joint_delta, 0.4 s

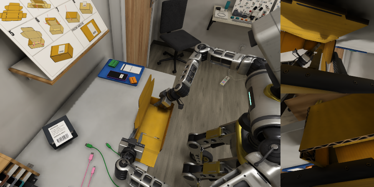R joints 81 26 -103 107 -138 75 -87, 484 -57 22, 55 1 -83, 0 100 1, 9. L joints 44 41 -44 62 -55 77 -92, 517 188 45, 5 -93 -37, 100 5 2, 30. Torso joints 383. Base. Camera 410 525 770, 20 -63 -75, -94 -35 5

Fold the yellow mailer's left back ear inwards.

R496494494499481506515491 L450568511597507473529500 B500500500
